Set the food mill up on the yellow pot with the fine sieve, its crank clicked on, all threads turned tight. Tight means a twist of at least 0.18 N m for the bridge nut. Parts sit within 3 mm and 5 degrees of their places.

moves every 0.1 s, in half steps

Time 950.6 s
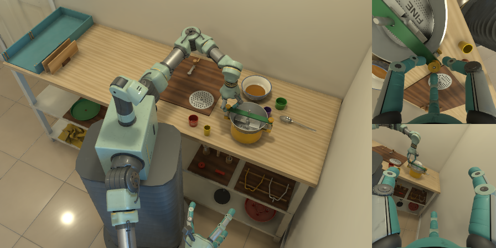C552 R518757360548510587587504452142t500418647i571541647m429541647e450807318 L547818529500600500444500417039t500528646i524486646m476486646e502759584

Lt500502500i502499500m498499500
hold
hold
Li501499500
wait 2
L496480501499498498500
L497464503500496494500
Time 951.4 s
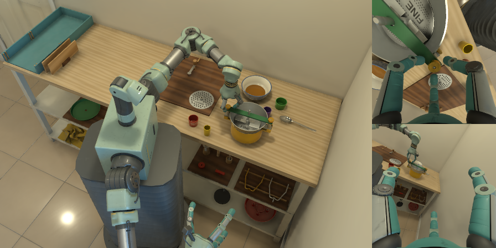C552 R518757360548510587587504452142t500418647i571541647m429541647e450807318 L547818529500600500444500417043t500530646i526485646m474485646e502759584

L496454512495488482500
L496454523492476467500
L496460536485462450500
L494462545481452439500
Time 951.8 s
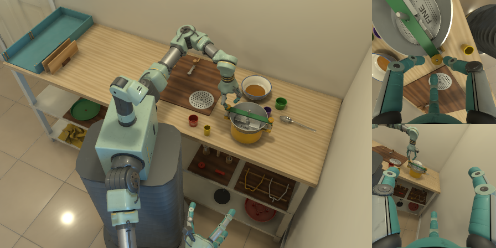C552 R519757359548510587587504452142t500418647i571541647m429541647e450807318 L547811531514599497453504412044t500530646i526485646m474485646e495760588

L493458554476444432500
L491452561471438430500
L490444570466430434500
L489438577461426438500
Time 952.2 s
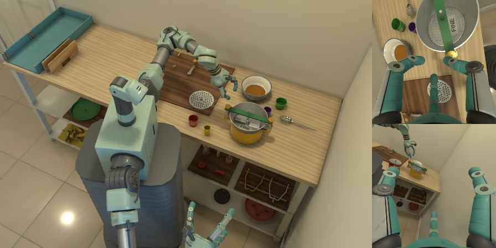C552 R518757360548510587587503452142t500418647i571541647m429541647e450807318 L547804540550586495485503401044t500530646i526485646m474485646e475768597

L486438587456420446500
L483442594451416455500
L476454601443412464500e403554505
L472468605440410472500e416552500
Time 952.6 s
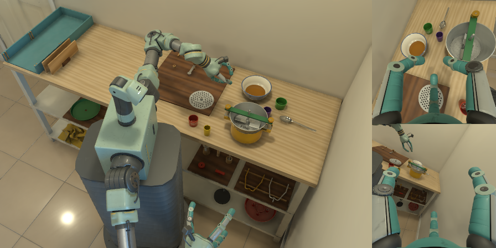C552 R518757360548510587587503452142t500418647i571541647m429541647e450807318 L546794555572569503526476407044t500530646i526485646m474485646e456776600

L466482607437410475500e421556496
L463494606436412477500e428552491
L457504606434414478500e427556487
L454508603434414478500e435558486
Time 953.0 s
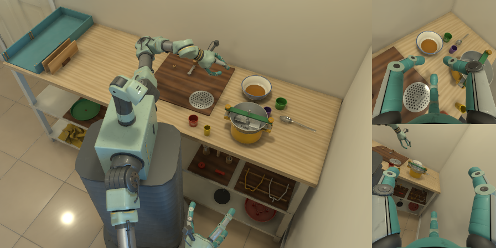C552 R518757360548510587587504452142t500418647i571541647m429541647e450807318 L541792572576563516559443442044t500530646i526485646m474485646e444785599

L448514599434416478500e440558482
L445518596433416476500e445560478
L441522593434416474500e450562474
L440526589434416474500e453562473
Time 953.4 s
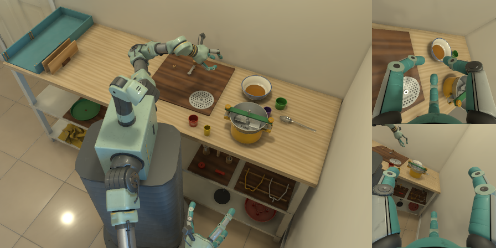C552 R518757360548510587587504452142t500418647i571541647m429541647e450807318 L533795587574561528564424496044t500530646i526485646m474485646e434794596

L438530584436418473500
L436534580435418471500e453548471
L435542576435418471500e444528472
L435550572434418474500e439510476
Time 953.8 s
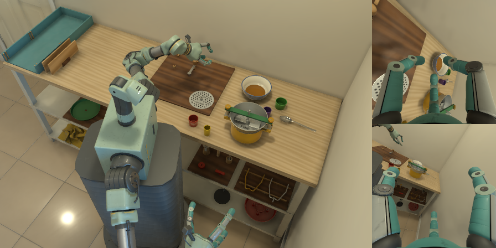C552 R518757360548510587587504452142t500418647i571541647m429541647e450807318 L523801601568562538542424549044t500530646i526485646m474485646e426803591

L436560567434418478500e439492480
L436570563433418483500e443480485
L440582557431418492500e457464495
L445590551430420501500e476454505
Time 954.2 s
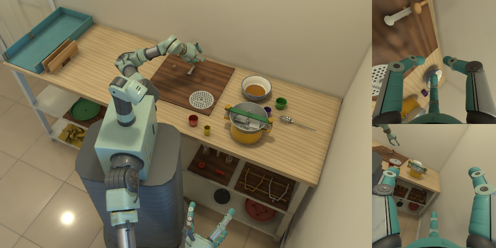C552 R518757360548510587587503452142t500418647i571541647m429541647e450807318 L513812611557571542505446584044t500530646i526485646m474485646e417801589

L451590546430424514500e498442518
L456584542430428525500e528442528
L463572538432432535500e552444536
L467558532434438540500e570448538
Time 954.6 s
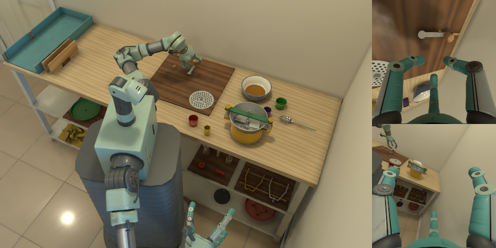C552 R518757360548510587587504452142t500418647i571541647m429541647e450807318 L505826618534589530472480594044t500530646i526485646m474485646e418793592

L473542525442446544500
L478528521449454541500
L482520515462464534500
L487514511473474525500
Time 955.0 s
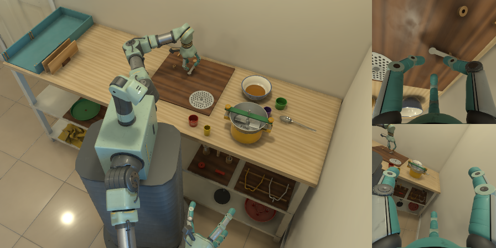C552 R519757360548510587587504452142t500418647i571541647m429541647e450807318 L501833621507600507449498586044t500530646i526485646m474485646e430785597

L491508505485484516500
hold
L496500501497498503500
hold
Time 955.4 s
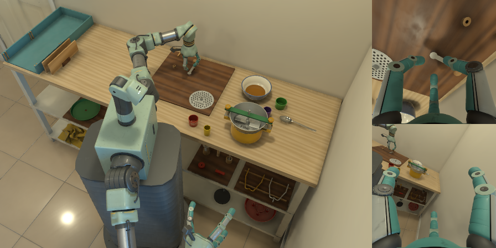C552 R518757360548510587587503452142t500418647i571541647m429541647e450807318 L500834622500600500443500582044t500530646i526485646m474485646e434783598

hold
hold
L499514498
L499532498
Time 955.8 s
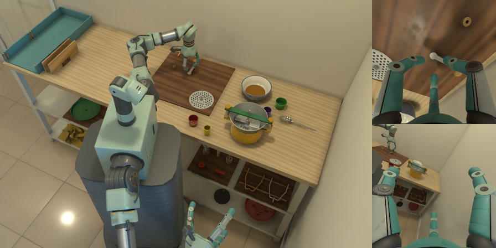C552 R518757360548510587587504452142t500418647i571541647m429541647e450807318 L500835622500600500444500583044t500530646i526485646m474485646e434783598

L499558498500498500500
L499572498e502538495
L499570498e500536494
L499558498
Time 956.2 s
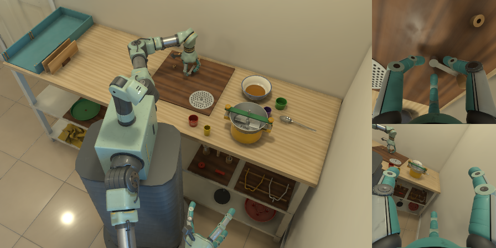C552 R518757360548510587587503452142t500418647i571541647m429541647e450807318 L500846621500600500443500582044t500530646i526485646m474485646e434787598

L497534499
L497516499
hold
hold
hold
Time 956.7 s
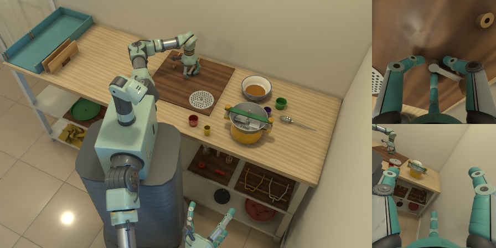C552 R518757360548510587587503452142t500418647i571541647m429541647e450807318 L500849621500600500443500582044t500530646i526485646m474485646e434789597

hold
Lt500496500i497502500m503502500
Li496502500m504502500
Lt500496500i496502500
Lt500496500i496502500m504502500
Lt500496500i496502500m504502500
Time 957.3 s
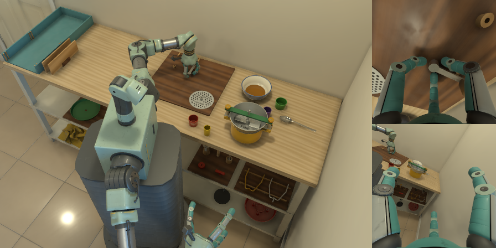C552 R518757360548510587587503452142t500418647i571541647m429541647e450807318 L500849621500600500443500582035t500525646i522487646m478487646e434789597

Lt500496500i496503500
Lt500496500i496503500m504502500
Lt500496500i496503500m504502500
Lt500496500i496502500m504502500
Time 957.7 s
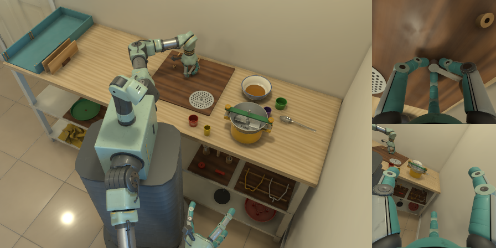C552 R518757360548510587587503452142t500418647i571541647m429541647e450807318 L500849621500600500443500582024t500520646i517490647m482489646e434789597

Lt500496500i496502500m504502500
Lt500496500i496502500m504502500
Lt500499500i499500500m500501500
Lt500494497i492505495m508505496
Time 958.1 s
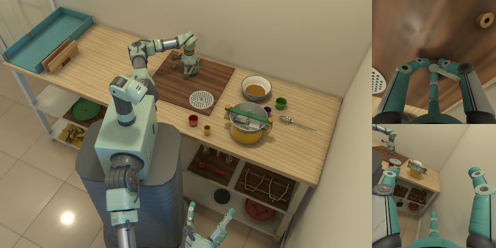C552 R518757360548510587587503452142t500418647i571541647m429541647e450807318 L500849621500600500443500582019t500517647i515491647m484491647e434789597

Lt500488494i484510490m516509491
L498496501t500484491i479513486m521512486
L498484501i480512487
L499470498m520511487
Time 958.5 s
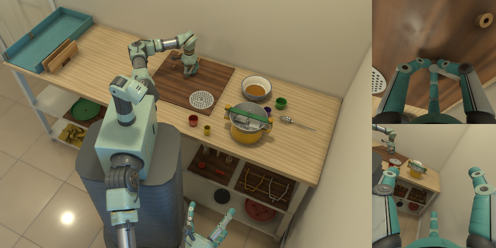C552 R518757360548510587587503452142t500418647i571541647m429541647e450807318 L500848621500600500443500582016t500516646i514493646m486492646e434789597

L500452496i480510488
L505438490m520511488
L517422472502500499500
L533412451
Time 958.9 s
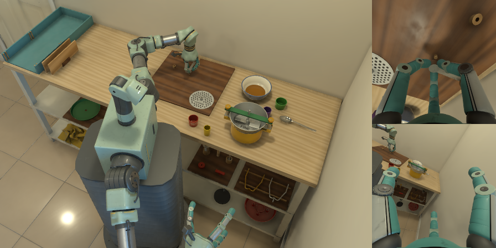C552 R518757360548510587587503452142t500418647i571541647m429541647e450807318 L501839619500600500443500582016t500516645i514492646m486492646e434785598

L549410426e540474510
L562414406
L571424394
L576430385
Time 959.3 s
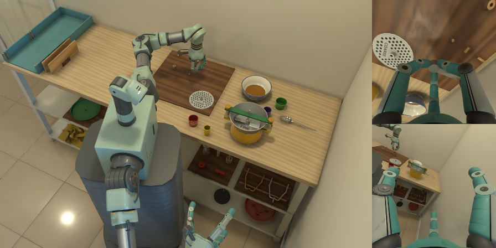C552 R519757360548510587587504452142t500418647i571541647m429541647e450807318 L511826605500600501443500582016t500516645i514492646m486492646e441781600

L577438383
L578442380498498501500
L578446380
L580450379
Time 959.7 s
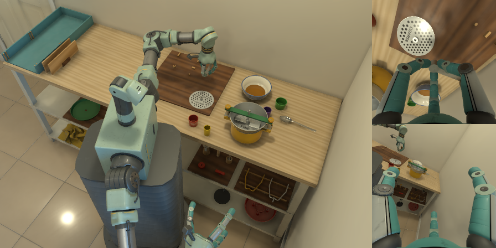C552 R519757360548510587587503452142t500418647i571541647m429541647e450807318 L524818587500600500442500582016t500516645i514492646m486492646e455776600

L580454378
L580456378
L581460377
L581462377e621446463
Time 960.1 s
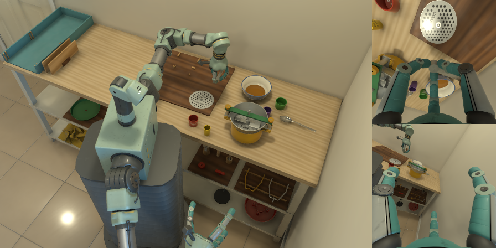C552 R519757360548510587587504452142t500418647i571541647m429541647e450807318 L537811567499600500442499581016t500516645i514492646m486492646e473769598

L581464377
L581464377
L581466377
L583468374m521510487
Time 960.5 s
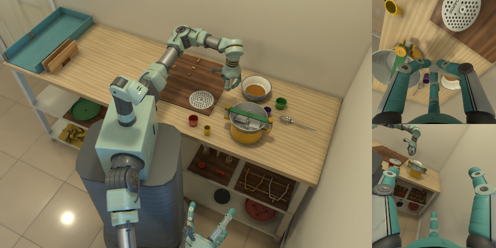C552 R519757360548510587587504452142t500418647i571541647m429541647e450807318 L550806548499600500442499581016t500515645i514492646m486492646e492761590

L583472374
L583474374
L578478380
L571482389
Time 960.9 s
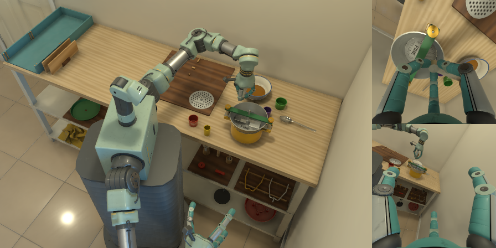C552 R519757360548510587587504452142t500418647i571541647m429541647e450807318 L564802529499600500442499581016t500515645i514492646m486491646e511756577

L558490411
L542498435
L524502463
hold
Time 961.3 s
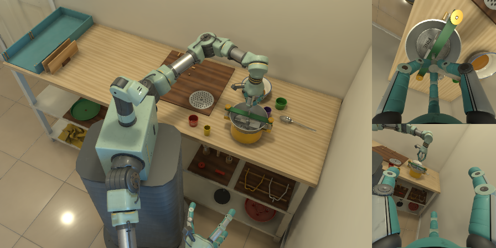C552 R519757359548510587587504452142t500418647i571541647m429541647e450808318 L571802518499600500442500581016t500515645i514492646m486491646e520755567

hold
hold
hold
hold
L496512501499504498500
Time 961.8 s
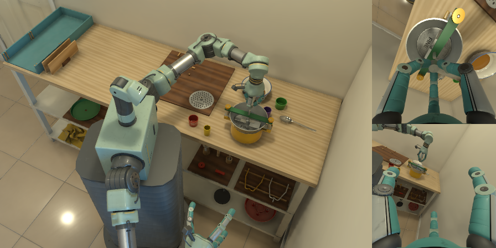C552 R518757360548510587587504452142t500418647i571541647m429541647e450808318 L571802518499600500442500582016t500515645i514492646m486491646e521755566

L494526502499506498500
L494536502501508497500
L494536502502508499500
L496530501
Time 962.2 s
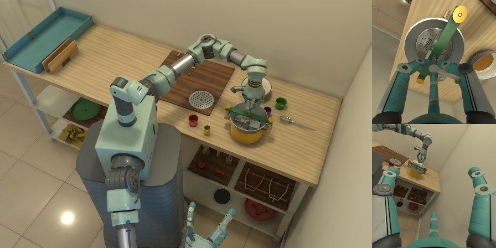C552 R518757360548510587587504452142t500418647i571541647m429541647e450808318 L570807518500600500445500584016t500515645i514492646m486491646e521758567

L499524503t500486493i480509489
L499520503
L496518501
L496512501
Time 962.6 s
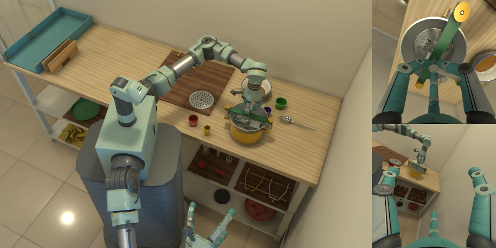C552 R519757360548510587587504452142t500418647i571541647m429541647e450808318 L571811518500600501446500584016t500515645i514492646m486491646e521760567

hold
hold
hold
hold
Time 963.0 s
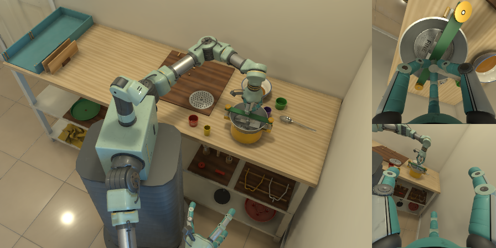C552 R519757360548510587587504452142t500418647i571541647m429541647e450808318 L570812518500600500446500584016t500515645i514492646m486491646e521760568

L498504501t500478487i471515479m530516477
L498510501t500474484i467517474m534518472
L498516501t500474483i467517473m534518471
L496520501
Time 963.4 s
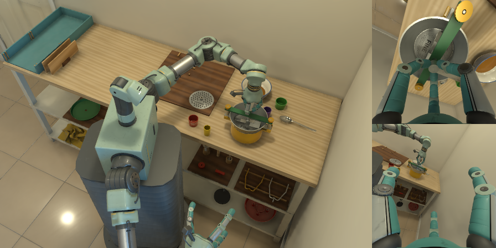C552 R518757360548510587587503452142t500418647i571541647m429541647e450808318 L571813518500600500446500584015t500515645i513492645m486492645e521761568

L496524501t500475484
L498526501i467517474
L498524501
Lt500475484i468518474m532519474
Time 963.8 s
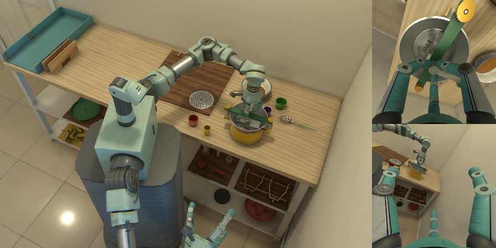C552 R518757359548510587587503452142t500418647i571541647m429541647e450808318 L570814518501600500446500584013t500514644i513494644m486492645e521762568

hold
hold
L497508503t500478487i471515479m529517479
L497496503t500480488i474513481m527515481
L497486503t500482490i475512484m525514483
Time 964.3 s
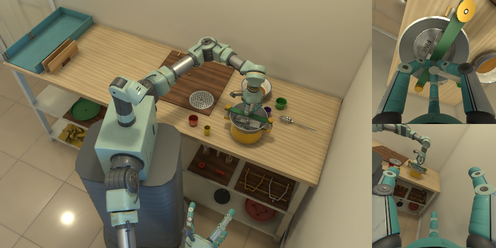C552 R518757359548510587587504452142t500418647i571541647m429541647e450808318 L571814518500600501446500584014t500514645i513495644m486492645e521762568

L496478501t500483491i476512485m524514485
L496478501t500483491i477511485m523513485
Lt500483491i477511486m522513486
Lt500484491i478511486m522512486
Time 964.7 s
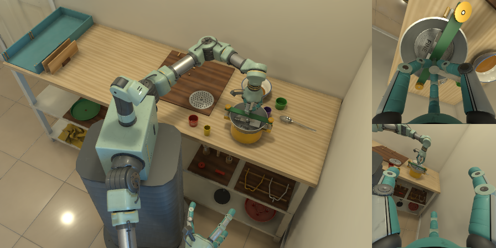C552 R518757360548510587587503452142t500418647i571541647m429541647e450808318 L570812518500600500446500584014t500515645i513494645m485492645e521760567

Li479511486
hold
hold
L500502500t500484492i479510487m521511487
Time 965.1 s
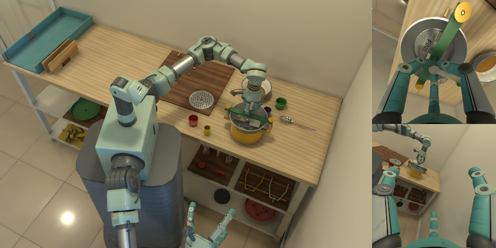C552 R519757360548510587587504452142t500418647i571541647m429541647e450808318 L570812518500600500446500584014t500515645i513495645m486492645e521760567

L502506499
L504510499
L506512498
hold
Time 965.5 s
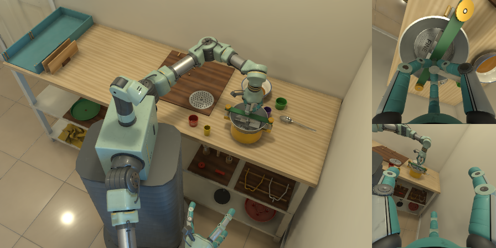C552 R518757360548510587587503452142t500418647i571541647m429541647e450808318 L571813517500600500446500584014t500515645i513495645m486492645e521761567

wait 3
L498500501
L496500501
hold
hold
L496498501
hold
hold
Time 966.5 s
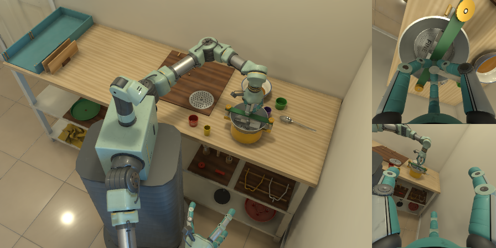C552 R519757360548510587587504452142t500418647i571541647m429541647e450808318 L571814517500600501446500584014t500515645i513495645m485492645e521761567

L496500501t500492496i489506494m511506494
Lt500501500i500501500m501500500
Lt500502500i501499500m499499500
Lt500502500i502499500m498499500
Lt500503500i503498500m497498500
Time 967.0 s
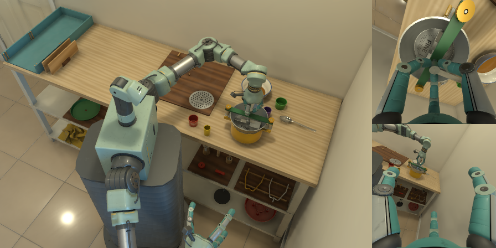C552 R518757359548510587587504452142t500418647i571541647m429541647e450808318 L571814517500600501446500584019t500518646i515494645m483491646e521761567

Lt500508500i508494500m493496500
Lt500511501i510493501m491494501
Li508493501m493495501
hold
